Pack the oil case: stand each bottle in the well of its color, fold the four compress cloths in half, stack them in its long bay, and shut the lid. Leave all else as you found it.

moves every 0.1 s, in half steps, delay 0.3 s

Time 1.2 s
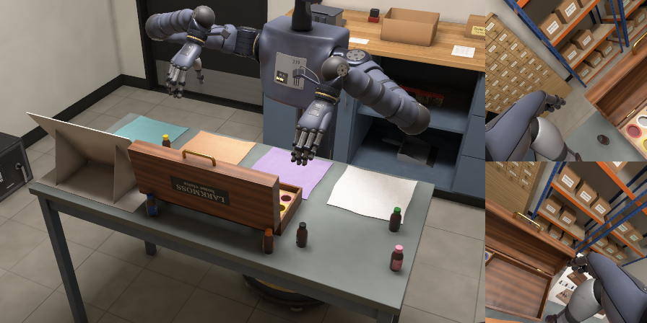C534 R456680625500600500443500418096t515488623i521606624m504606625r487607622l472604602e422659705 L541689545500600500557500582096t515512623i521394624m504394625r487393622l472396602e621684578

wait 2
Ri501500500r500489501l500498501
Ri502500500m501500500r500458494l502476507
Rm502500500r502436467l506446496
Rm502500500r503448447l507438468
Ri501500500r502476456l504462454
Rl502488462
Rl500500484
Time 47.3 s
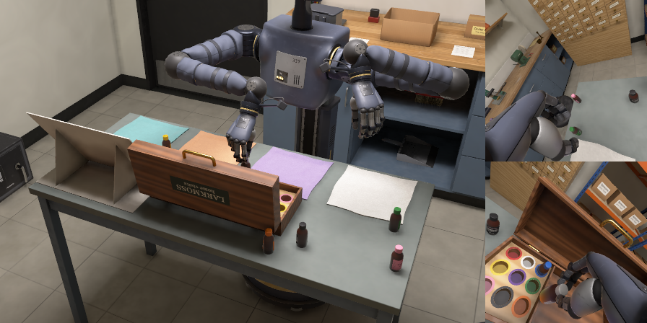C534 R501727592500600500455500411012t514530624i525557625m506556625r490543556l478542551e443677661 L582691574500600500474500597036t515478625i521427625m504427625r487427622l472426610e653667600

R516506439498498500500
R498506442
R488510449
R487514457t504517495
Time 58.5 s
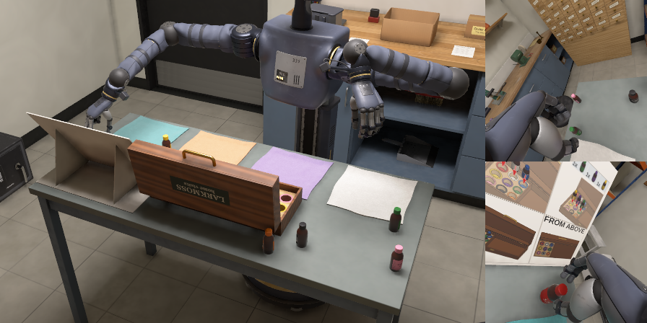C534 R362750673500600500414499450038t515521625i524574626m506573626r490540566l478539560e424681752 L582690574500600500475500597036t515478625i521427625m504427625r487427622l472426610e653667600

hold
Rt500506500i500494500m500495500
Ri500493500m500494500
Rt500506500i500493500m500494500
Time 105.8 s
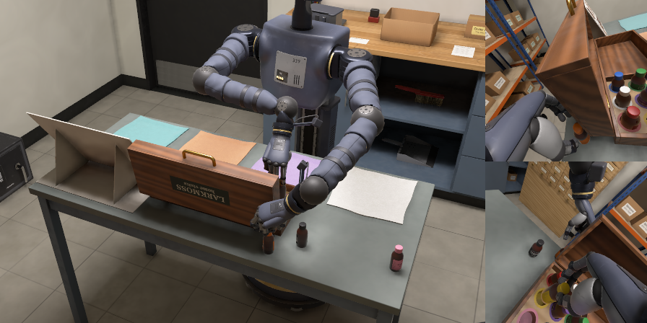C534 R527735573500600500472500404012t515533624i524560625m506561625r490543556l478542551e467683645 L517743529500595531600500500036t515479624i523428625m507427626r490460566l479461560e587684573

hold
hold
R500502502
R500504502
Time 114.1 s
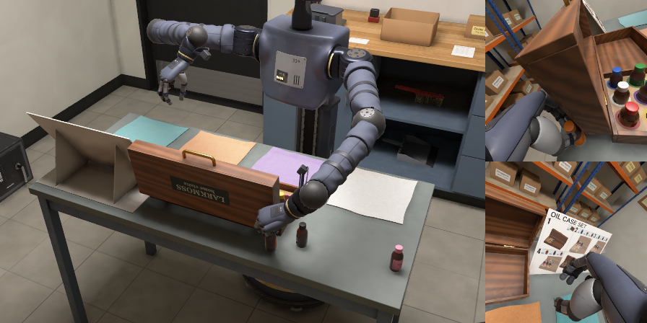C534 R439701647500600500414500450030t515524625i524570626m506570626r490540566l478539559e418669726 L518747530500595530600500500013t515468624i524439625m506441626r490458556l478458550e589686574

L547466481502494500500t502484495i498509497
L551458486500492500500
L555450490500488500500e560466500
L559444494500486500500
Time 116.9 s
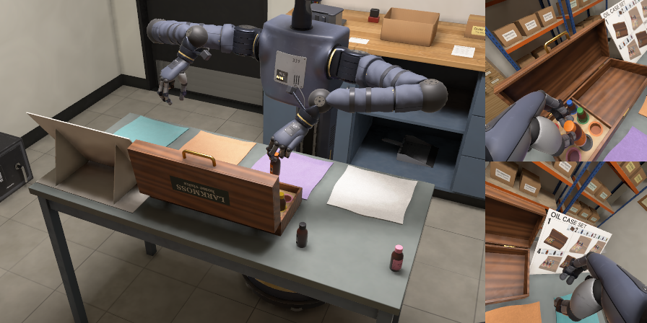C534 R440700646500600500414500450030t515524625i524570626m506570626r490540566l478539559e418669726 L522722591480595523574500567013t514468624i524439625m507441626r490457556l478458550e630669583

L474540498500498500500
L486540495
L492534495
L496528500
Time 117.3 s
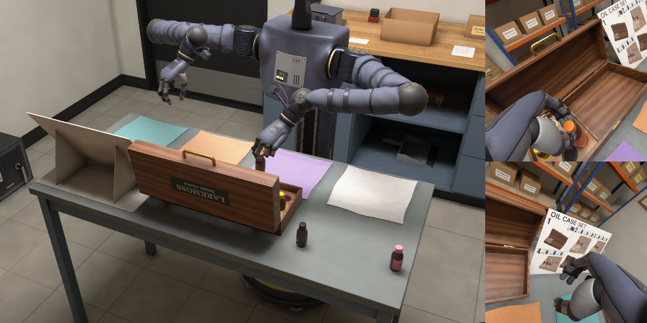C534 R439701647500600500414500450030t515524625i524570626m506570626r490540566l478539559e418669726 L512727597478595522571500571013t515468624i524439625m507441626r490457556l478458550e616669577

L498524500
L500516500
L500510500
hold
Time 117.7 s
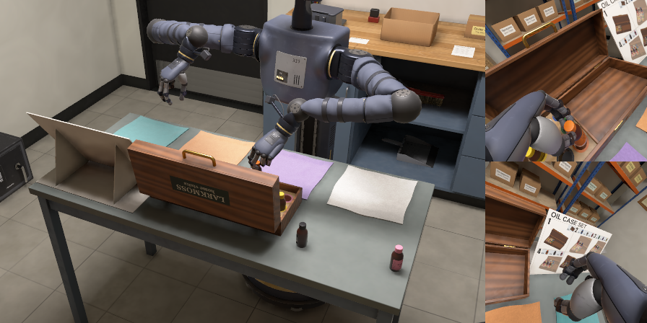C534 R440701646500600500414500450030t515524625i524570626m506570626r490540566l478539559e418669726 L509735596478595522570500571013t515468624i524439625m507441626r490457556l478458550e612673575

hold
L502500500
hold
hold
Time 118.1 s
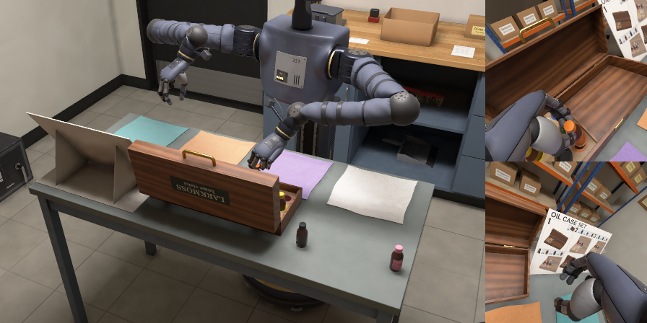C534 R440701646500600500414500450030t515524625i524570626m506570626r490540566l478539559e418669726 L509738596478595521570500571013t515468624i524439625m507441626r490457556l478458550e612675575

hold
L500502498
L500504498
L502508496
L504512494
L504516496
L502518498e498504500
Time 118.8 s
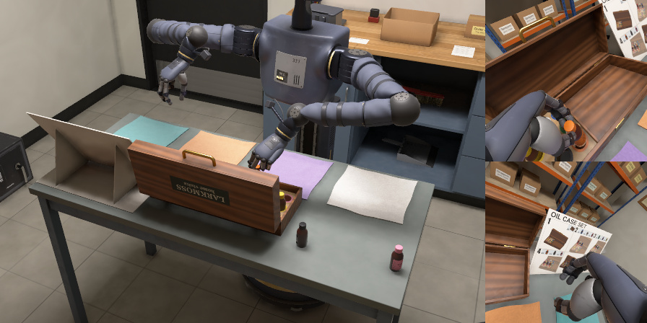C534 R440701646500600500414500450030t515524625i524570626m506570626r490540566l478539559e418669726 L509738596478595521570500571013t515468624i524439625m507441626r490457556l478458550e612675575

L500520500
L500520500
L500520500
L500518500
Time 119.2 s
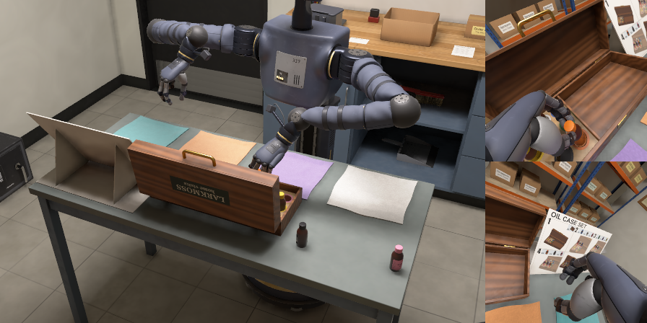C534 R440701646500600500414500450030t515524625i524570626m506570626r490540566l478539559e418669726 L510742595478595522570500571013t515468624i524439625m507441626r490457556l478458550e612677575

L500514500
L500512500
L500508500
hold
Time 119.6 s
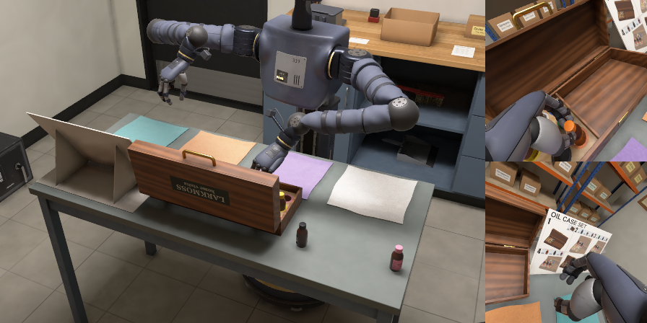C534 R440701646500600500414500450030t515524625i524570626m506570626r490540566l478539559e418669726 L510746595478595521570500571013t515468624i524439625m507441626r490457556l478458550e612679575

hold
hold
L500500502t501492498i499504499m499505498
Lt500499500i500501500m500501500
L500500500t500502500i500499500m500498500
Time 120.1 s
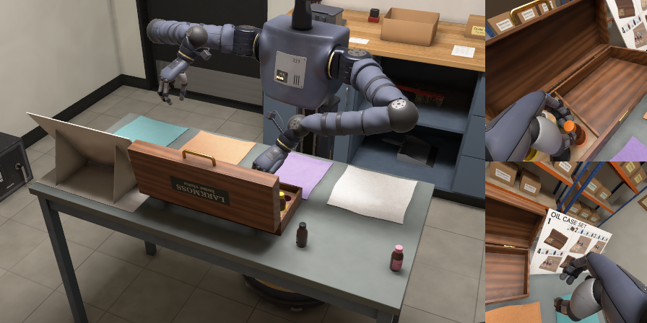C534 R440701646500600500414500450030t515524625i524570626m506570626r490540566l478539559e418669726 L510748595478595521570500571013t515468624i524439625m507441626r490457556l478458550e611680575

Lt500503500i500497500m501497500
L502500500t500503500i500496500m500496500
Lt500506500i500493500m500491500r500501502l500501501
Lt500504500i500495500r500500504l501502505
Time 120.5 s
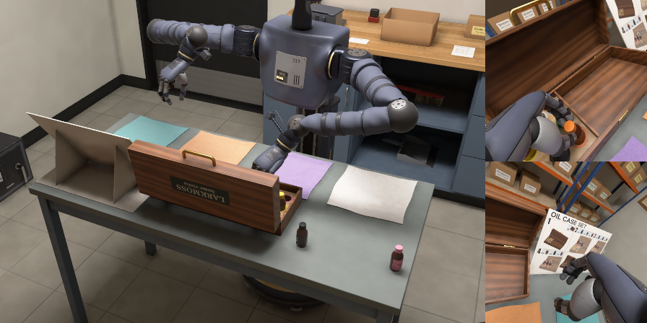C534 R440701646500600500414500450030t515524625i524570626m506570626r490540566l478539559e418669726 L510748595478595521570500571016t515470624i524438626m507439626r490457556l478458550e611681575

Lr500501505l500501504
Lr500501503l501502504
Lm500499499r500503504l500501504
Lm499500499r500502504l501501504
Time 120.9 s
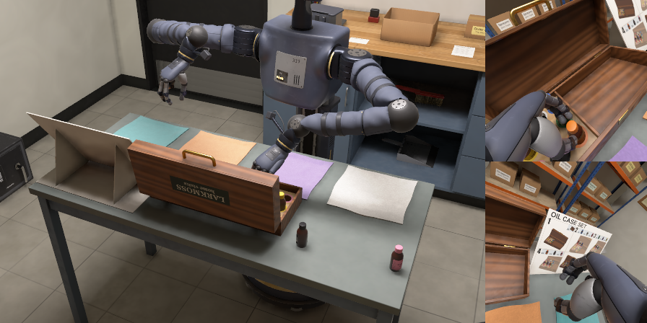C534 R440701646500600500414500450030t515524625i524570626m506570626r490540566l478539559e418669726 L510748595478595521570500571029t515475624i524431626m507431626r490457559l478460553e612681575

Ll500500503
Lr500500502
Lr500500502l500500501
Lr500500501
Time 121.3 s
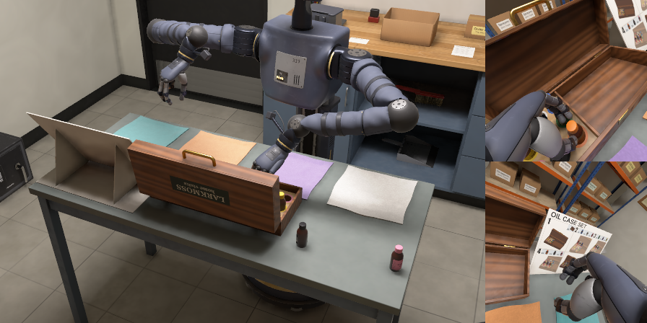C534 R440701646500600500414500450030t515524625i524570626m506570626r490540566l478539559e418669726 L510748595478595521570500571029t515475624i524431626m506431625r490460564l479461558e612681575

L500496500
L500490500m500499501
L500480500
L502468498m501500500
Re500500500 L506456496t500504500i500496500m501497500e510468503
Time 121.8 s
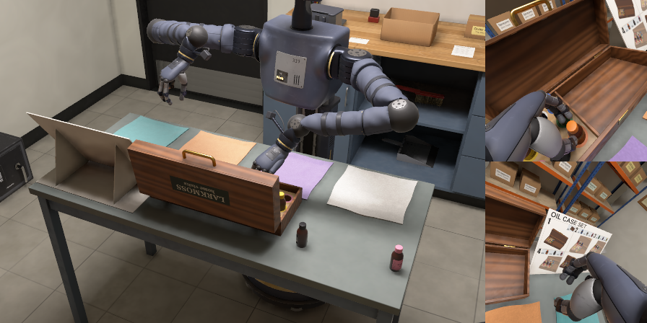C534 R440701646500600500414500450030t515524625i524570626m506570626r490540566l478539559e418669726 L510747595478595522570500571029t515475624i524431626m506431625r490460566l478461559e612680575

L511446493500498498500m500497500
L524448480498496496500
L543460461494492494500
L560476446493490491500
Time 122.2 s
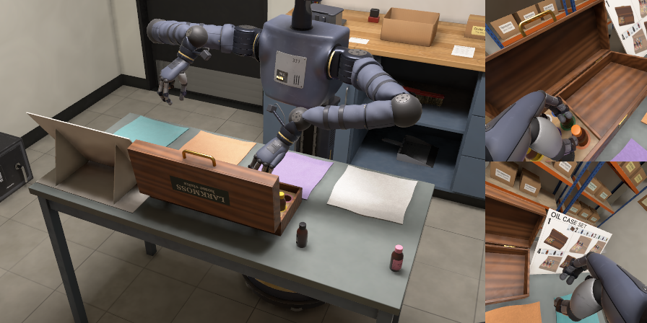C534 R440701646500600500414500450030t515524625i524570626m506570626r490540566l478539559e418669726 L511740594478595521570500571033t514477624i524429626m507429625r490460566l478461559e613676576

L569488439493488489500
L571494435493486489500
L571496435493486489500e560496530
L571496435493486489500e556498532
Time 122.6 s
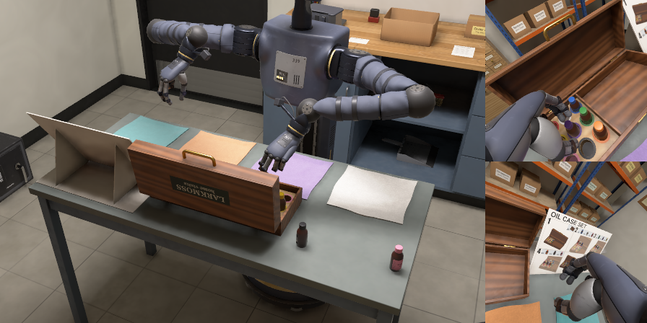C534 R440701646500600500414500450030t515524625i524570626m506570626r490540566l478539559e418669726 L521732585482597516566500575037t514479624i524427626m506427626r490460566l478461559e623671579

Re500496500 L571496433491486489500e546502531
L563498428491486487500
L550500421491484487500
L528506422493486489500
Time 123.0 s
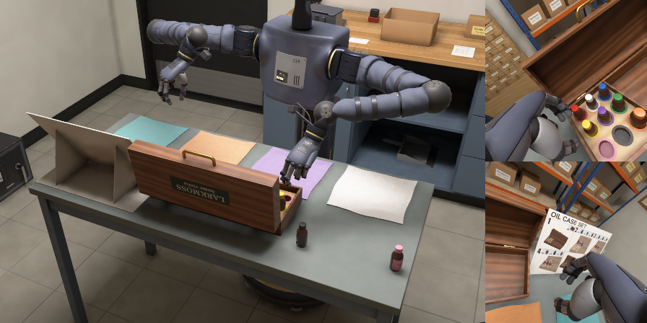C534 R440701647500600500414500450030t515524625i524570626m506570626r490540566l478539559e418670726 L537731571488599509557499582037t514479624i524427626m506427626r490460566l478461559e636671586

L501510424495488492500
L485514431495490492500
L478516440496492494500
L479520452496494496500
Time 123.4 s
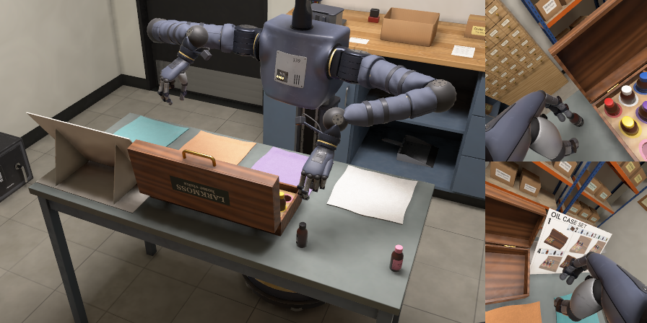C534 R440701647500600500414500450030t515524625i524570626m506570626r490540566l478539559e418669726 L546732554495600503548500588037t514479624i524427626m506427626r490460566l478461559e640672588

L486528465496494498500e469496484
L491530479498496498500e477500488
L495526490e486504493
L498524496
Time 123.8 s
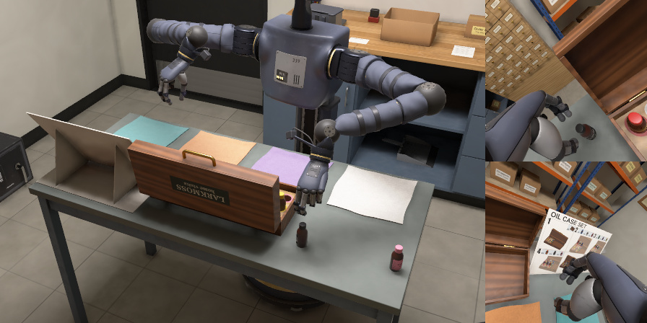C534 R440701646500600500414500450030t515524625i524570626m506570626r490540566l478539559e418669726 L542736542499600501543500590037t514479624i524427626m506427626r490460566l478461559e631671583

L500516500
L500510500
hold
hold
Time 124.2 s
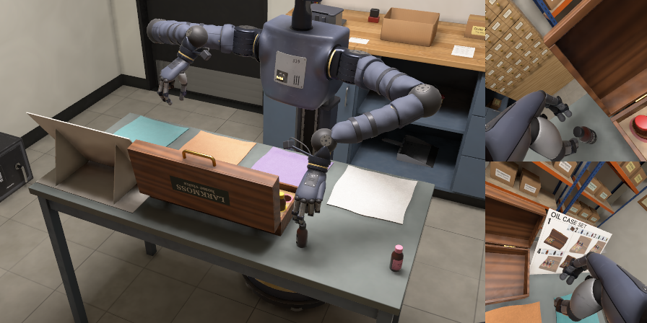C534 R440701646500600500414500450030t515524625i524570626m506570626r490540566l478539559e418669726 L541742540500600500542500591037t514479624i524427626m506427626r490460566l478461559e628672581

hold
L502502502
L502506502
L502514502
L504520500
L504524500
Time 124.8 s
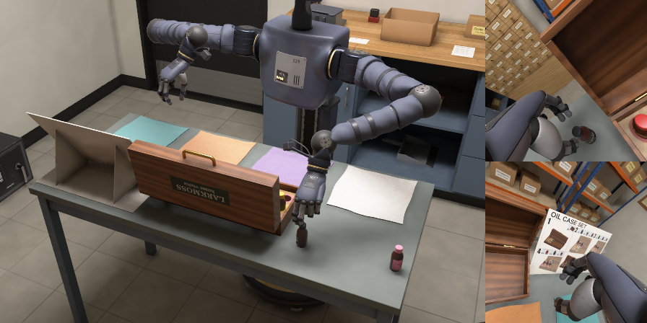C534 R440701646500600500414500450030t515524625i524570626m506570626r490540566l478539559e418669726 L541743540500600500542500591037t514479624i524427626m506427626r490460566l478461559e628672581

L502524502
L500520502
L500516500
L500510500
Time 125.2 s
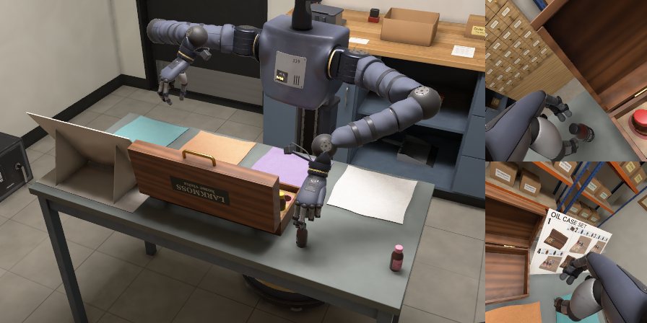C534 R440701646500600500414500450030t515524625i524570626m506570626r490540566l478539559e418669726 L542747540500600500542500591037t514479624i524427626m506427626r490460566l478461559e628674581

L500506500
hold
hold
Lt501495500i500505500m500505500
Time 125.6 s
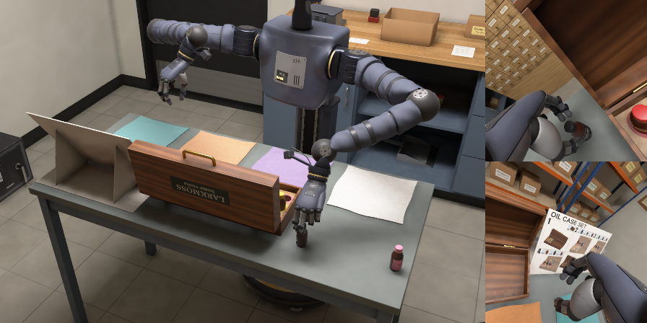C534 R440701646500600500414500450030t515524625i524570626m506570626r490540566l478539559e418669726 L542750540500600500542500591037t514479624i524427626m506427626r490460566l478461559e627675580

Lt501494500
Li500506500m500506500
Lt500495500i500506500m500506500
Lt500496500i500506500m500505500
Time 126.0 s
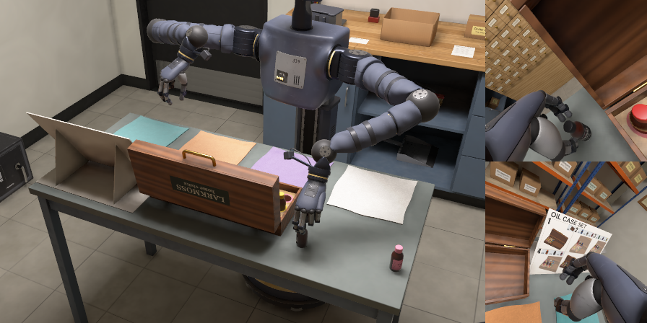C534 R440701646500600500414500450030t515524625i524570626m506570626r490540566l478539559e418669726 L542751540500600500542500591033t515477624i524429626m506429626r490460566l478461559e627675580

Lt500496500i500506500m500506500
Lt500496500i500506500m500506500
Lt500496500i500506500m500506500
Lt500501500i500501500m500506500
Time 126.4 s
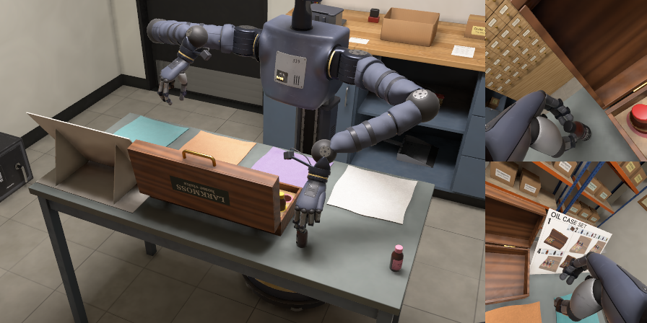C534 R440701646500600500414500450030t515524625i524570626m506570626r490540566l478539559e418669726 L542751540500600500542500591020t515471624i524437626m506436626r490460566l478461559e627675580

Lt500496499i499503499m500502499
Lt501489497i499506498m500504498r500500498l501500499
Lt501484496i499507498m500504497r500500497l501500497
Lt501486496
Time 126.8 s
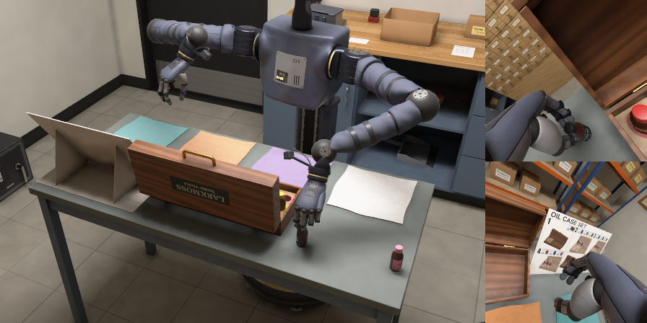C534 R440701646500600500414500450030t515524625i524570626m506570626r490540566l478539559e418669726 L542751540500600500542500591015t515471625i524440626m506442626r490460566l478461559e627675580

Lt501486496i498508497m500506497r500500497l501499497
Lt501487496r500500497l501499497
hold
Lr500500497l500500498
hold
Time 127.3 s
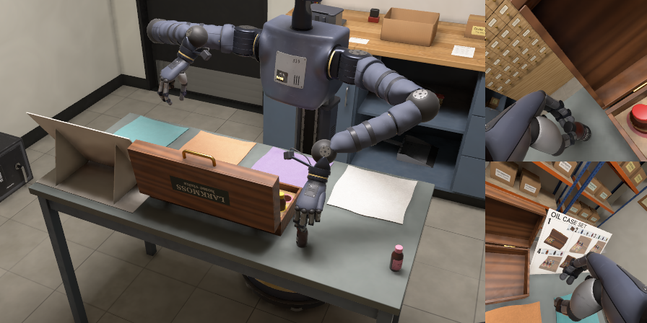C534 R440701646500600500414500450030t515524625i524570626m506570626r490540566l478539559e418669726 L542751540500600500542500591012t515468624i524440626m506441625r490460563l479461556e627675580

Lt501486496r500499497l500500498
Lm499507497
L500494500t501485496l500499498
L500488500r500499499
L500478500t501485495l500499499
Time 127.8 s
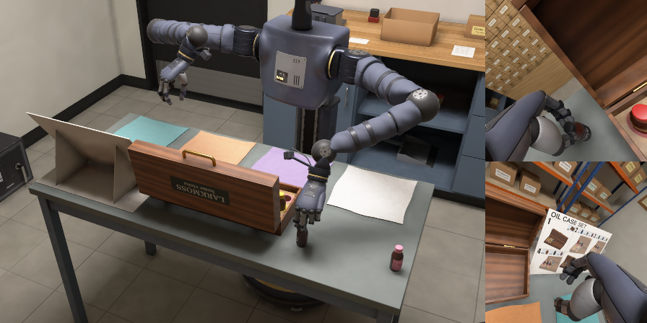C534 R440701646500600500414500450030t515524625i524570626m506570626r490540566l478539559e418669726 L542751540500600500542500591012t515469624i524441626m506441625r490460558l479460553e627675580

L500470500
L500458500i499509497r499499499l500499499
L500450500t501483495i498510497m500508497
L500438500t501482494m500508496r500499499e510474507
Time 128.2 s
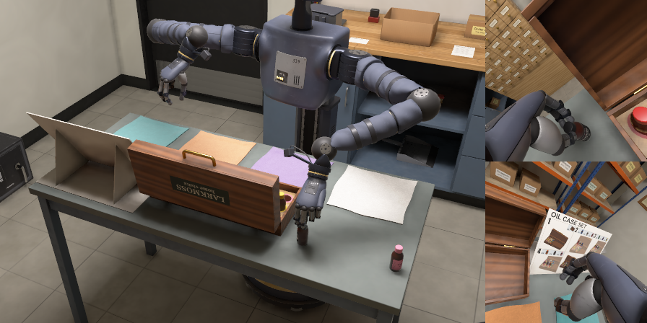C534 R440701646500600500414500450030t515524625i524570626m506570626r490540566l478539559e418669726 L542748540500600500542500591012t515468624i524441626m506442625r490459557l478459551e627675581

L502432504r500499499
L505428520500502500500
L509432541500504500500
L516452563500508500500
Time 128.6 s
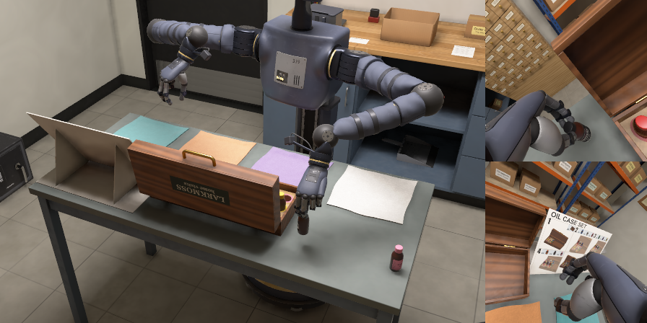C534 R440701646500600500414500450030t515524625i524570626m506570626r490540566l478539559e418669726 L542736540500600500542500591012t515468624i524441626m506442625r490458556l478458551e629671582

L518476582500510500500
L520492592500510500500
L515496593500510498500e529500518
L501500592502512498500e510496507
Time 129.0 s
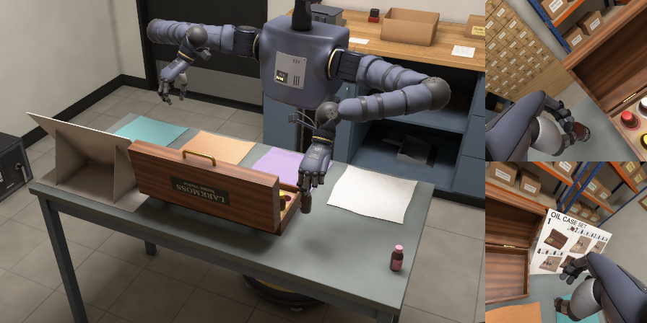C534 R440701646500600500414500450030t515524625i524570626m506570626r490540566l478539559e418669726 L544724550500600500546500589012t515468624i524441626m506442625r490457556l478458550e635668585

L484504591502512500500e490490495
L464512580502512500500e463486479
L447514566500512500500e438484466
L438514552500510500500
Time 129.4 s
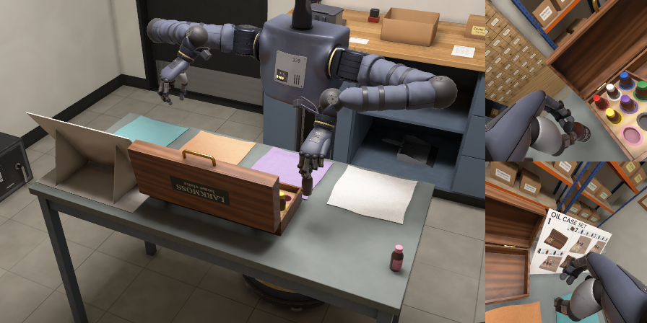C534 R440700647500600500414500450030t515524625i524570626m506570626r490540566l478539559e418669726 L546723570500600500553500585012t515468624i524441626m506442625r490457556l478458550e641669589

L439516540502508500500
L441516534502508500500
L446514528500506500500
L454514525500506500500
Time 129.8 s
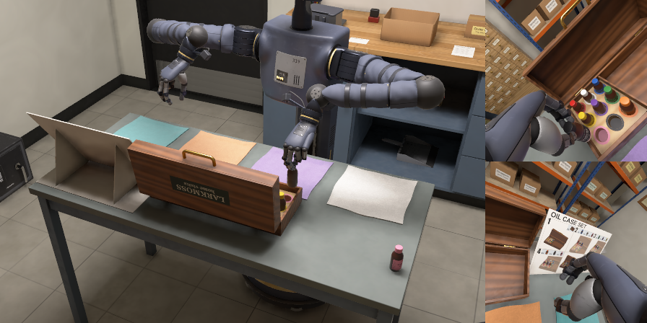C534 R440701646500600500414500450030t515524625i524570626m506570626r490540566l478539559e418669726 L535726584500600499559501580012t515468624i524441626m506442625r490457556l478458550e629666582

L462518521
L473524514
L483528509500502502500
L494526504e486508497
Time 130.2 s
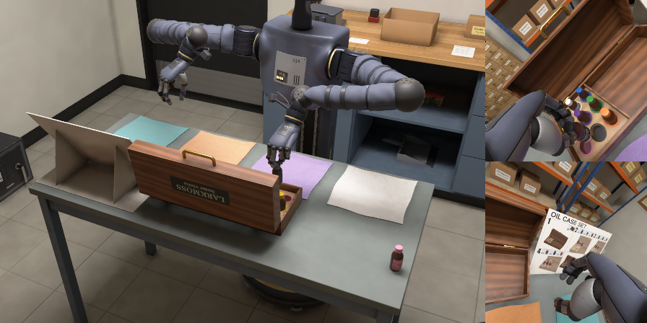C534 R440701646500600500414500450030t515524625i524570626m506570626r490540566l478539559e418669726 L524730590500600500563500577012t515468624i524441626m506442625r490457556l478458550e614665577

L500522502
L500516500
L500510500
L500504500
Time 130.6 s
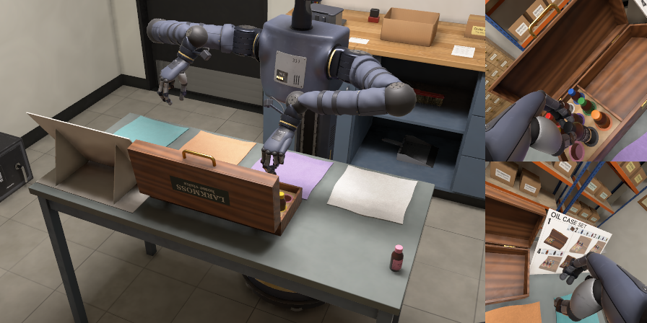C534 R440701646500600500414500450030t515524625i524570626m506570626r490540566l478539559e418669726 L520736591500600500564500577012t515468624i524441626m506442625r490457556l478458550e607667575

hold
hold
hold
L500502500
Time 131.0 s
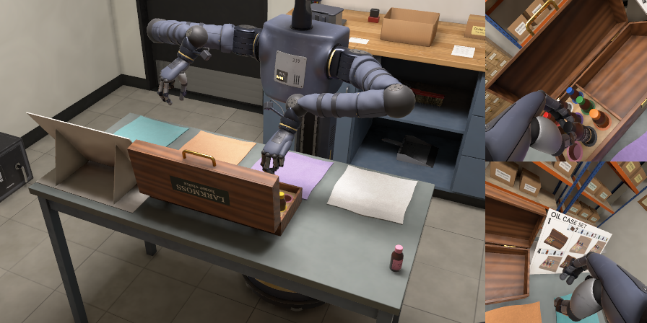C534 R440701646500600500414500450030t515524625i524570626m506570626r490540566l478539559e418669726 L520738591500600500564500577012t515468624i524441626m506442625r490457556l478458550e607668575

L500504500
L502510502
L502514502
L500516502
L500518502
L500520502
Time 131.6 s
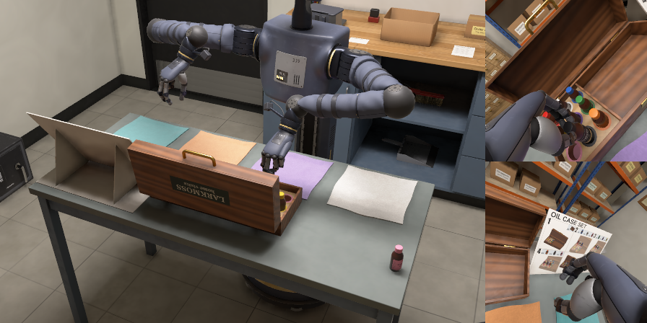C534 R440701646500600500414500450030t515524625i524570626m506570626r490540566l478539559e418669726 L520739591499600500564501577012t515468624i524441626m506442625r490457556l478458550e607669575

L500520500
L500520500
L500518500
L500514502
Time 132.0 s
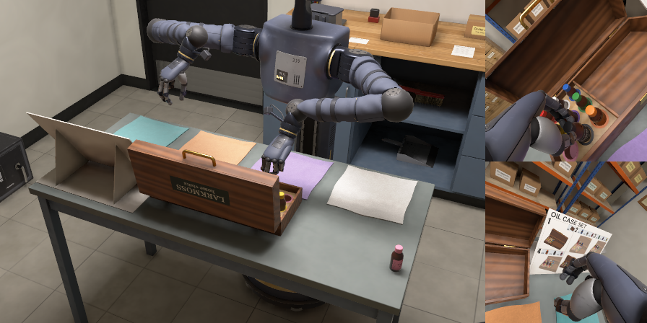C534 R440701646500600500414500450030t515524625i524570626m506570626r490540566l478539559e418669726 L520743592499600500564501577012t515468624i524441626m506442625r490457556l478458550e606672574

L500510502
L500506500
L502504500
L502502500
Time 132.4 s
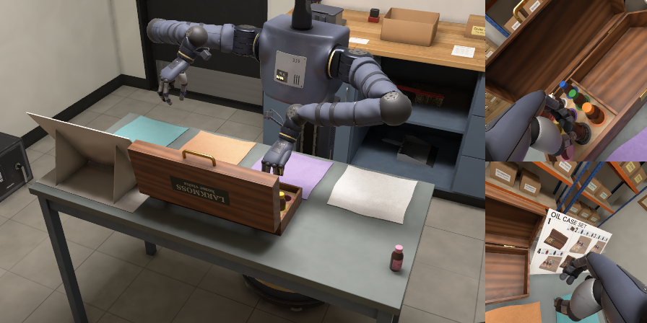C534 R440701646500600500414500450030t515524625i524570626m506570626r490540566l478539559e418669726 L520747592500600500564500577012t515468624i524441626m506442625r490457556l478458550e605674574

hold
hold
Lt500491498i499505499m500504499
Lt500501500i500501500m500501500
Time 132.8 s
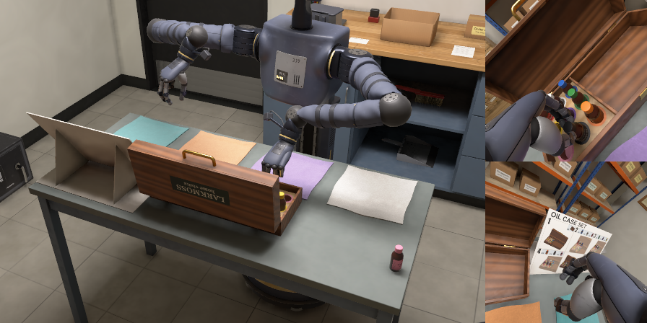C534 R440701646500600500414500450030t515524625i524570626m506570626r490540566l478539559e418669726 L521748592499600500564501577012t515468624i524441626m506442625r490457556l478458550e605675574

Lt500502500i500499500m500498500
Lt500502500i500497500m500497500
Lt500503500i500496500m500496500
Lt500507500i500490500m500491500r500501502l500501501
Lt500505500i500492499r500502506l501502505
Lr500501504l500501504
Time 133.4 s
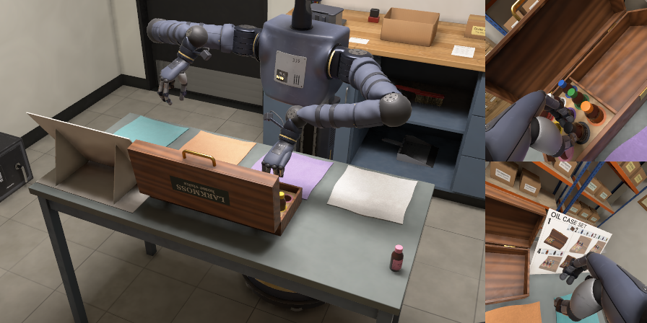C534 R440701646500600500414500450030t515524625i524570626m506570626r490540566l478539559e418669726 L521748592499600500564501577016t515471625i524439626m506440625r490457556l478458550e605675574

Lr500501503l501502504
Li499500500r500501505l500501504
Li500501500l501501504
Lr500500504l500500504
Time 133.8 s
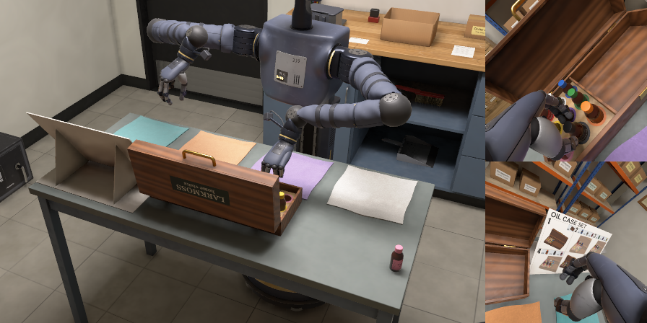C534 R440701646500600500414500450030t515524625i524570626m506570626r490540566l478539559e418669726 L521748592499600500564501577030t515476625i524430625m506431625r490459560l478460554e605675574

Lr500500502
hold
hold
L500494500
